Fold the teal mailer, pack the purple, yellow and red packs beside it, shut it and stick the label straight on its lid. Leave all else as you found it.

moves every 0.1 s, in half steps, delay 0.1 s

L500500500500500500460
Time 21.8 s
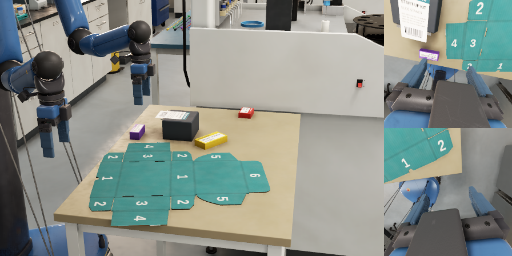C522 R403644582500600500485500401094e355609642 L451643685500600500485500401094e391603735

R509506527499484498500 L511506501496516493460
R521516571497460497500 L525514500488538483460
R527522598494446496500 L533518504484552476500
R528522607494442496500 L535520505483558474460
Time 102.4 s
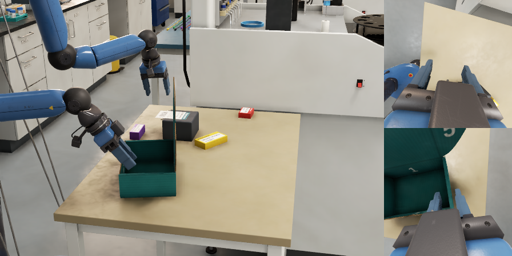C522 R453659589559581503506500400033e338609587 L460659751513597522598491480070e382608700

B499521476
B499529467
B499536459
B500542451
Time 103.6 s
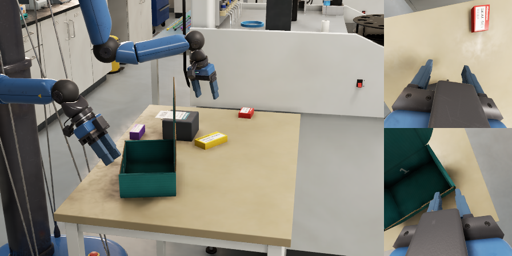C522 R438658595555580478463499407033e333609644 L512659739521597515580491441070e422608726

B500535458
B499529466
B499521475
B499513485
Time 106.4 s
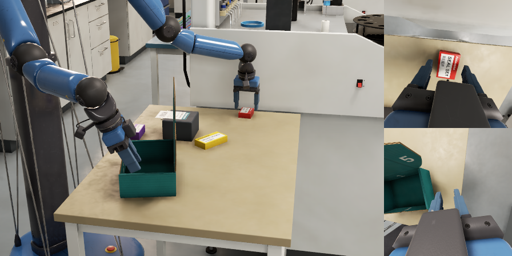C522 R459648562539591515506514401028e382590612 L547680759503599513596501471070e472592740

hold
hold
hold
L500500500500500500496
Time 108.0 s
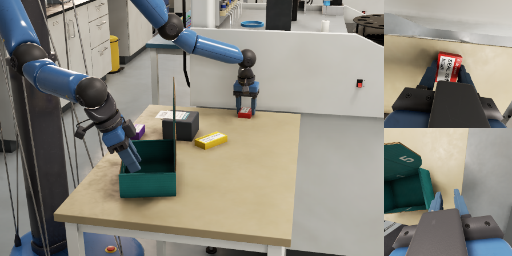C522 R459648562540591515506514401028e382590612 L547683759503599513596500472049e473591740

L500426500
L497404497500502500500
L491398490500506500500
L468424466500518500500
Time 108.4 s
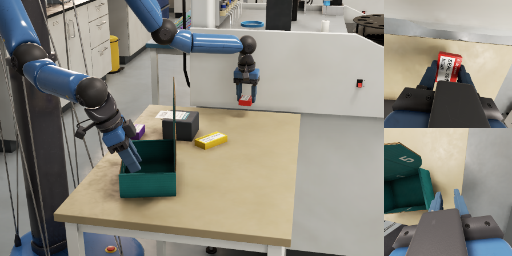C522 R459648562539591515506514401028e382590612 L546664758504599513595500469049e465597738

L440460437500534500500
L424482420501544502500
L420488414501548502500
L419492413499548503500
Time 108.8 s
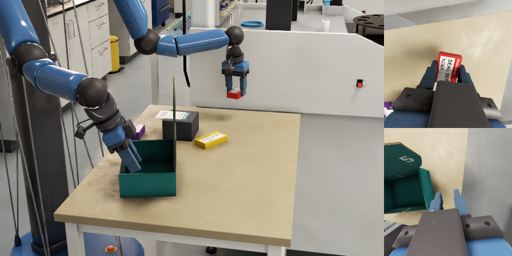C522 R459648562539591515506514401028e382590612 L531657743508599512582500443049e447605732

L419494413498546501500
L418494415500546500500
L417492418500544500500
L417492418499542503500
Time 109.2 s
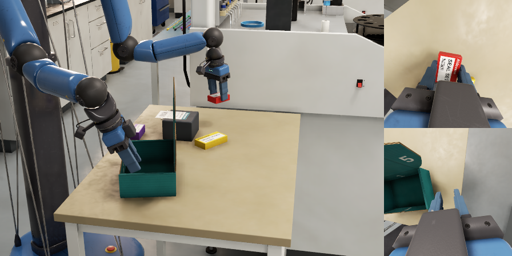C522 R459648562539591515506514401028e382590612 L514656724512599509558500418049e428609730

L415494418499540503500
L414494421498536501500
L410494424498532501500
L409494426498526501500
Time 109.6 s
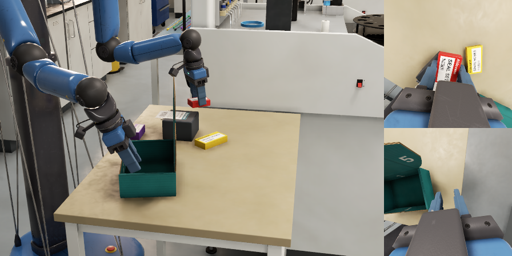C522 R459648562539591515506514401028e382590612 L495654707513599505534500406049e414609733

L407496427498522501500
L407498427498518501500
L410498424499516503500
L422500416499514503500
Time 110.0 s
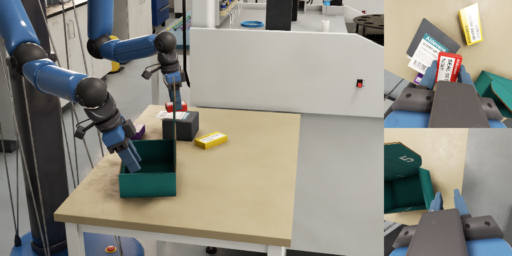C522 R459648562540591515506514401028e382590612 L475653691514599503520500402049e407608741

L437504409498512501500
L452508402498510501500
L464508400501508502500
L478510398501506502500
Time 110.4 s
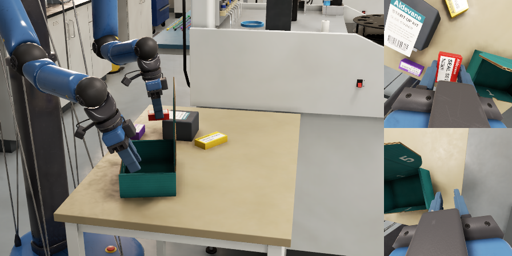C522 R459648562539591515506514401028e382590612 L464655670514599502512501401049e415609737

L487512395498506501500
L493510395498506501500
L494510397498506501500
L495522405
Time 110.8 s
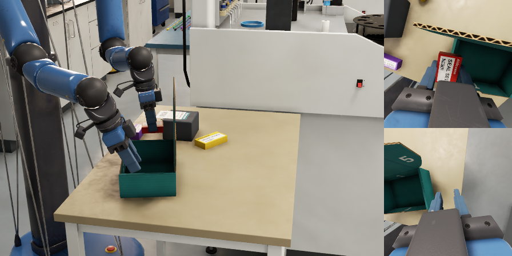C522 R459648562539591515506514401028e381590612 L462657648514599502508500400049e423609720

L498538421498504501500
L499532450
L498512482
hold
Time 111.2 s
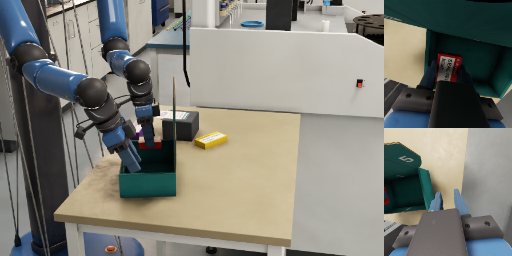C522 R459648562539591515506514401028e381590612 L461663636513599501506500400049e426607711

hold
R500498500
L500500500
hold
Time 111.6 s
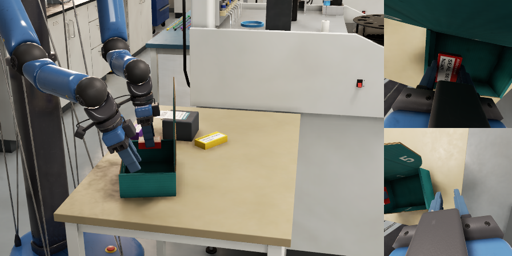C522 R459648562540591515506514401028e382589612 L461663636513599500506500400049e426607711

L498500501
hold
hold
L498532501
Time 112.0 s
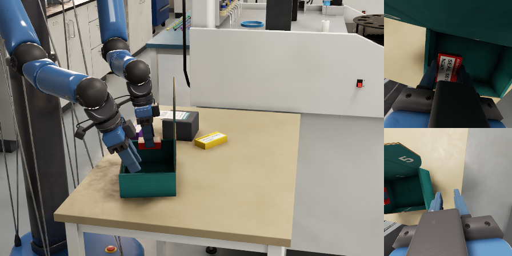C522 R459648562540591515506514401028e382589612 L461663636513599501506500400049e426607711

L498564501
L498572501
L498562501
L498546501
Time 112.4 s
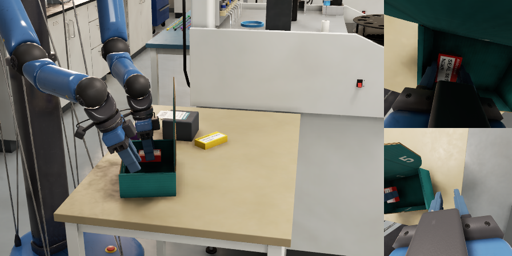C522 R459648562540591515506514401028e382590612 L461678636513599501506500400049e426607710

L498530501500500500510
L500514500
hold
hold
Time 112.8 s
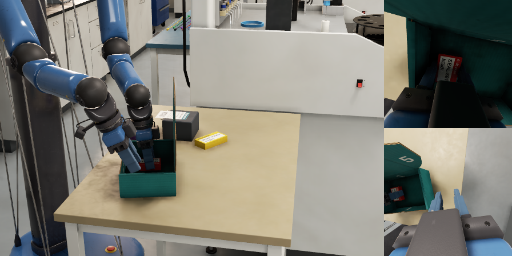C522 R459648562540591515506514401028e382589612 L461682636513599501506500400055e427606709

hold
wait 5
L499500503
hold
hold
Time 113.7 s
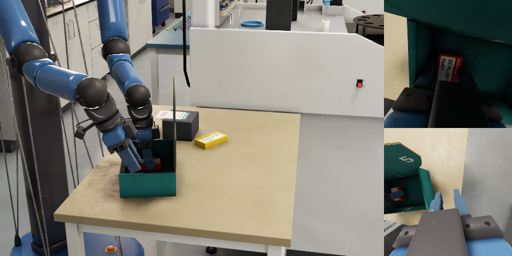C522 R459648562540591515506514401028e382589612 L460682637513599501506500400059e426607710

L500498500
hold
L500492500
L500452500
L499412503499500498516
L500396515499498498500
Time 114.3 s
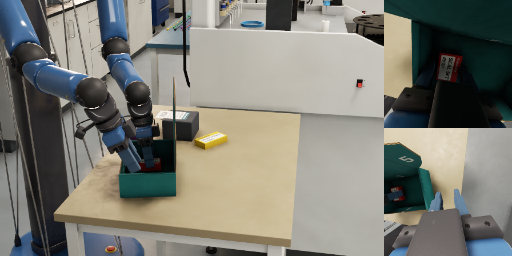C522 R459648562539591515506514401028e382589612 L461674636514599501506500400059e426607712

L501400535500494500500
L502412565499486498500
L504426591499482496500
L507434605499480496500
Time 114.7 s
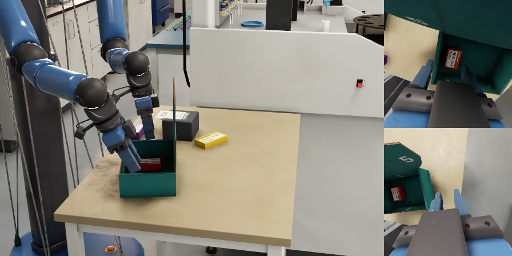C522 R459648562540591515506514401028e382589612 L461654647515599500513498401075e422609722

L510438608499478496500
L521452611499474496500
L536474610499472498500
L551506601501472502500
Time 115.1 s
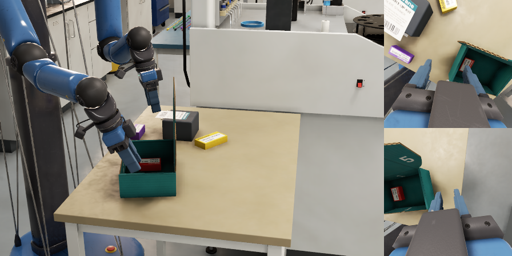C522 R459648562540591515506514401028e382589612 L465642670517598501531495405075e415609737

L566536588501472504500
L580556571502474506500
L587562556500476506500
L596552536499476509500
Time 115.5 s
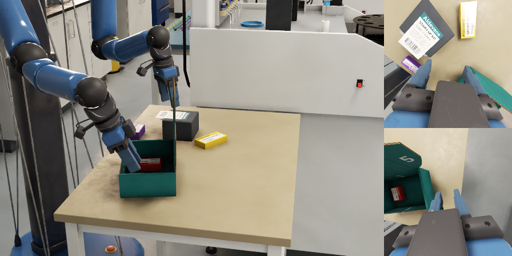C522 R459648562540591515506514401028e382590612 L480650688513599504549497413075e413609735

L598540519497478511500
L602526498495480512500
L600520485495482510500
L575542484494486508500
